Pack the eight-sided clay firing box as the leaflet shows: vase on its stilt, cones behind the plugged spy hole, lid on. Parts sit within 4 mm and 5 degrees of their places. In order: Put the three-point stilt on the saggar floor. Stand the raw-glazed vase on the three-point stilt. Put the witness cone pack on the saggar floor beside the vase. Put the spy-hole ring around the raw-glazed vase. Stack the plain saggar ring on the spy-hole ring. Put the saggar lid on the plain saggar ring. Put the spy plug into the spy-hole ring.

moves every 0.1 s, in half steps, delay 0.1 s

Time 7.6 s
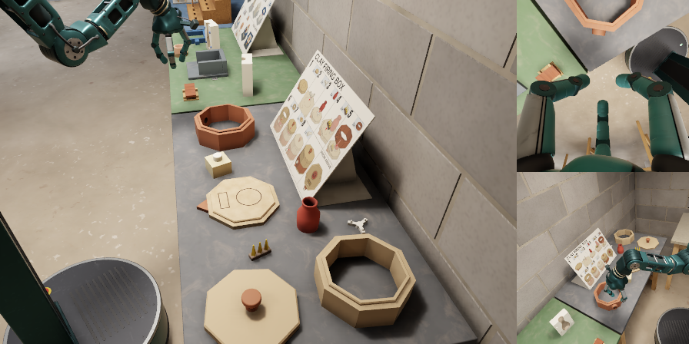C537 R437617545500600500420500440043t500470652i526515653m474515653e383582487

B528498423
B529498420
B530498416
B531497415
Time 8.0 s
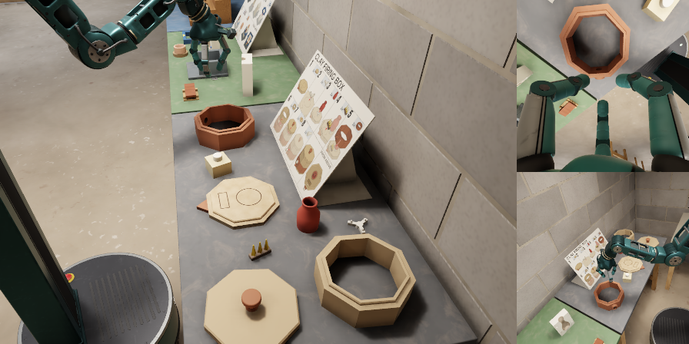C537 R468617527500600500408500460043t500470652i526515653m474515653e402582483

B532497413
R500500498500502500500 B532497413
B531497415
B530497416
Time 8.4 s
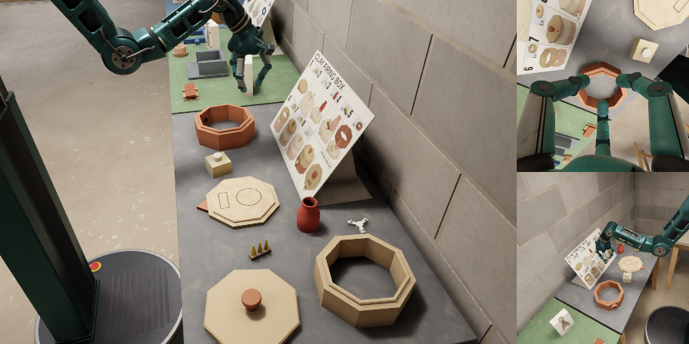C537 R496617500500600500401500485043t500470652i526515653m474515653e421582474

B530497417
B529498421
B528498425
R500500500 B526498430
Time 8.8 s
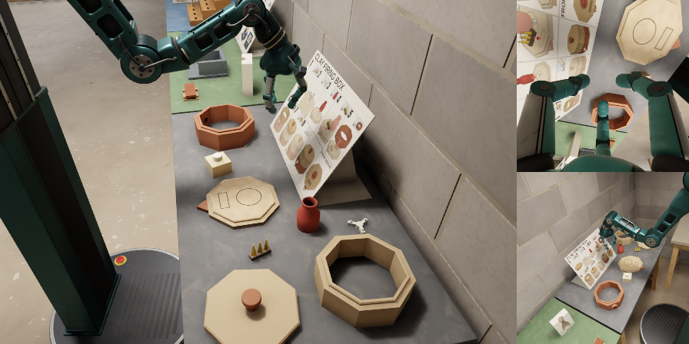C537 R514617470500600500400500508043t500470652i526515653m474515653e435582462

B524498433
B522498439
B519498447
R498498501 B516499455
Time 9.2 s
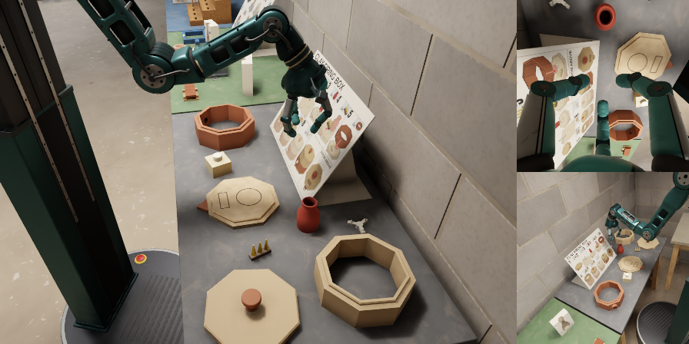C537 R524617444500600500403500526043t500470652i526515653m474515653e445582450

B514499462
R498498504 B511499468
R499500503500498500500 B508499476
B505499485
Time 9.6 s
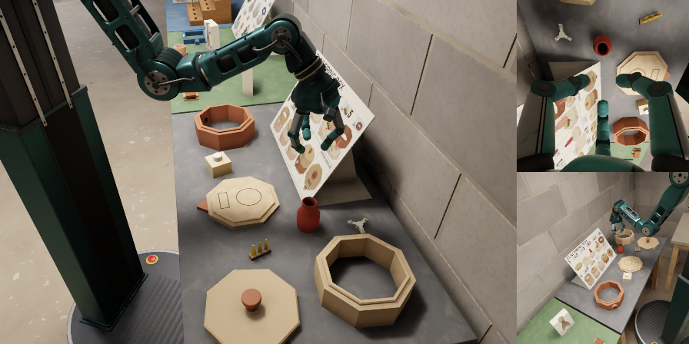C537 R527617431500600500406500534043t500470652i526515653m474515653e448582444

R498500501
hold
hold
B500500500 E508499
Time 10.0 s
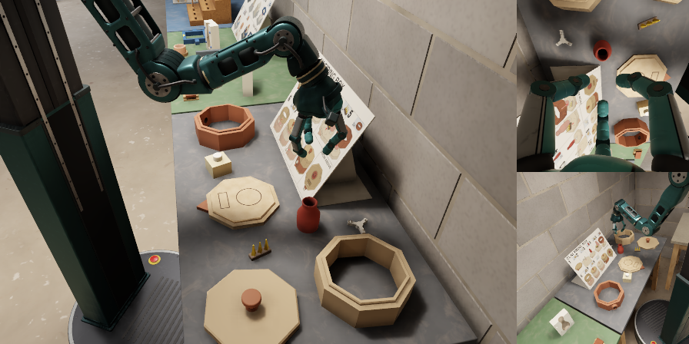C537 R527617429500600500406500535043t500470652i526515653m474515653e449582443

E532496
E565493
E598489
E617487
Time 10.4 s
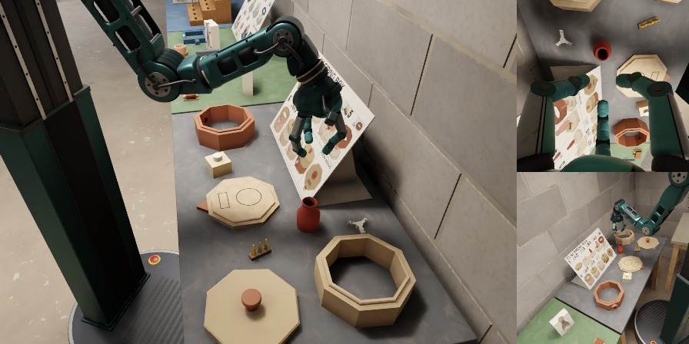C537 R527617429500600500406500535043t500470652i526515653m474515653e449582443

E619486
E602488
E569492
hold
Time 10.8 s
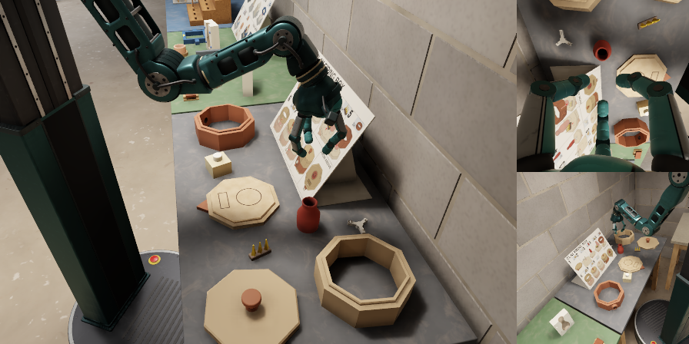C537 R527617429500600500406500535043t500470652i526515653m474515653e449582443

hold
hold
hold
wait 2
R518496497
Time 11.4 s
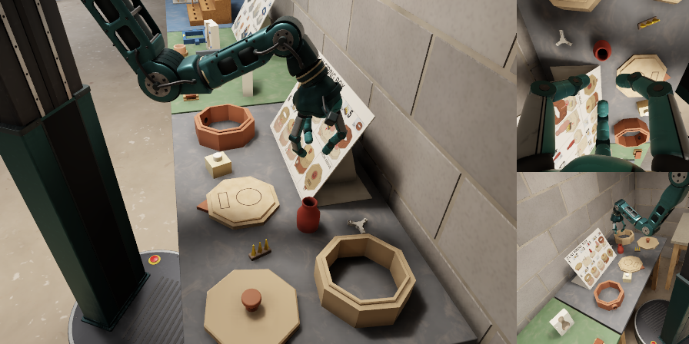C537 R527617429500600500406500535043t500470652i526515653m474515653e449582443

R538492494
R569486492
R589484490500498500500
R601484489
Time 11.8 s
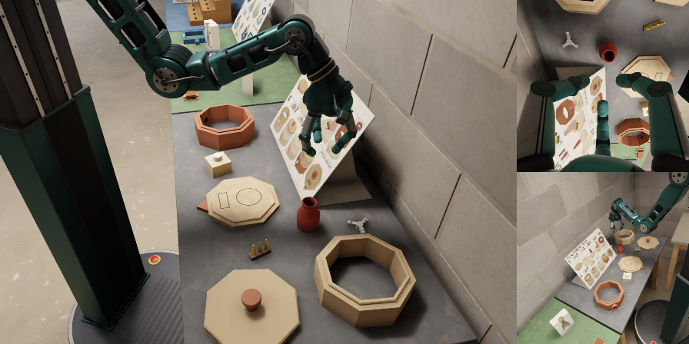C537 R537615428499600500406499535043t500470652i526515653m474515653e460575441

R601486487
R587494488
R567502490
R540512495
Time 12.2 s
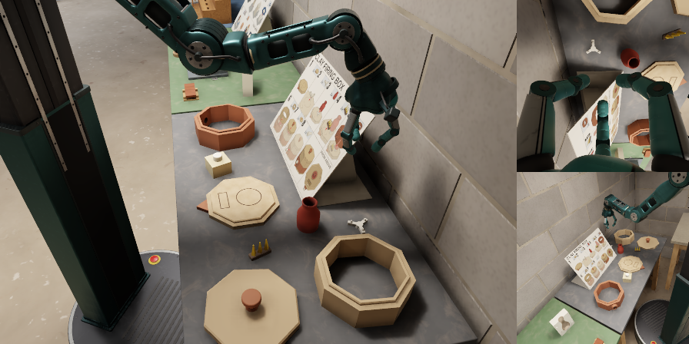C537 R556614425499600500406499534043t500470652i526515653m474515653e476561439

R522514497500498496500
R508512501
hold
hold
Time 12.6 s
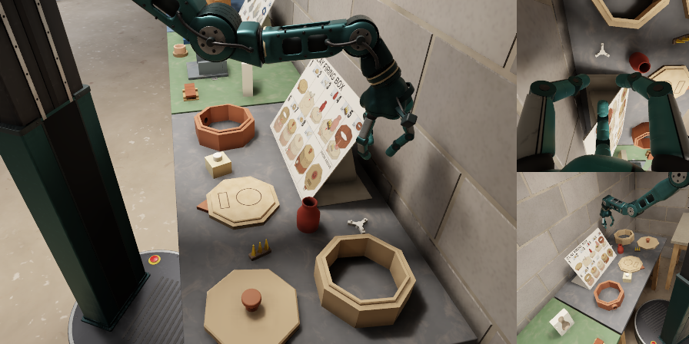C537 R560616425500600500406500533043t500470652i526515653m474515653e478559439

hold
R500502500
R500508500e500506500
R500516500e500516500
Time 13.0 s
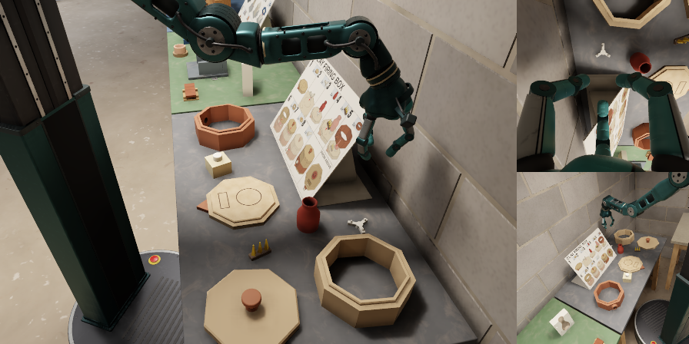C537 R560617425500600500406500533043t500470652i526515653m474515653e478559439

R498528500e500530500
R500540500e500538500
R500552500e502542500
R500552500e502542500
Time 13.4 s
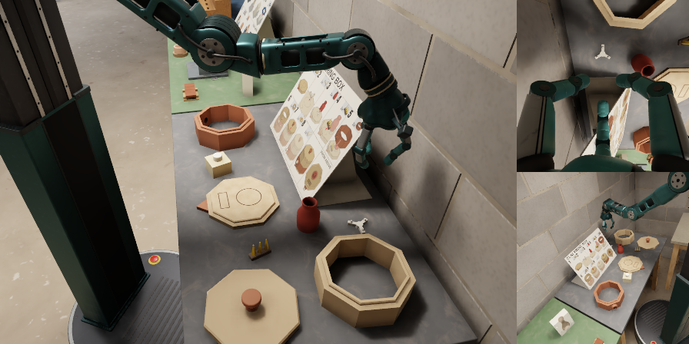C537 R560626425500600500406500533043t500470652i526515653m474515653e478566439

R500544500e500540500
R500538500e500538500
R500538500e502538500
R500538500e502540500
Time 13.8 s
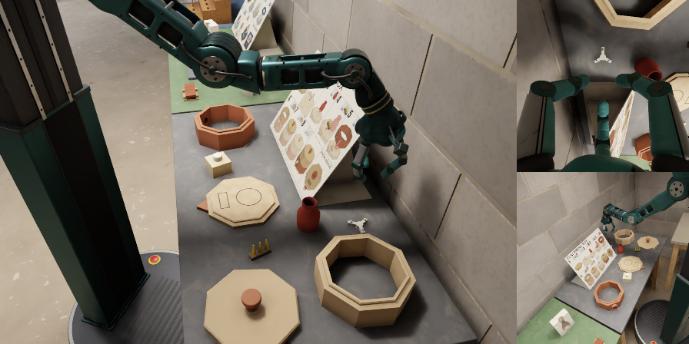C537 R560634425500600500406500533043t500470652i526515653m474515653e478574439

R500540500e500542500
R500540500e500542500
R500540500e500542500
R500540500e502542500
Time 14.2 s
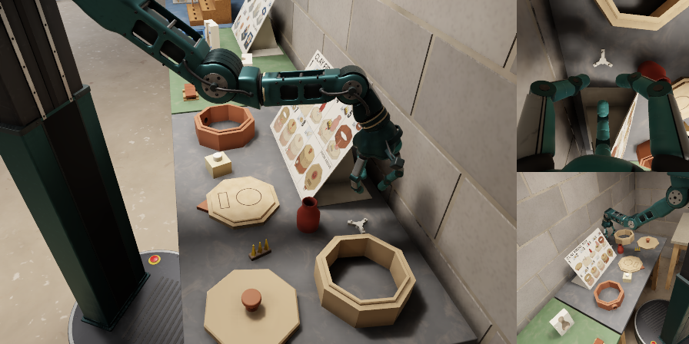C537 R560642425500600500406500533043t500470652i526515653m474515653e478583439

R500542500e502542500
R500542500e500542500
R500542500e500542500
R500542500e500542500
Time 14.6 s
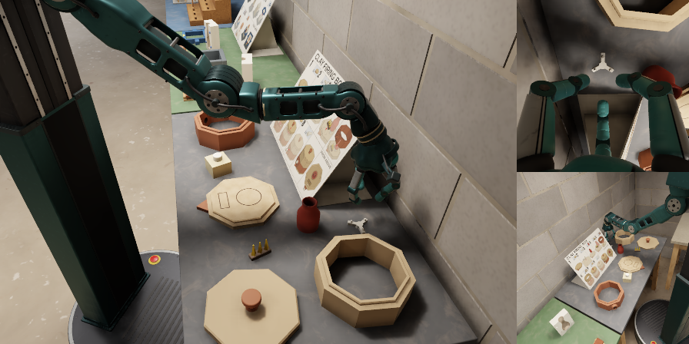C537 R560651425500600500406500533043t500470652i526515653m474515653e478592439

R498542500e500542500
R500540500e500540500
R500536500e502540500
R500528500e502540500
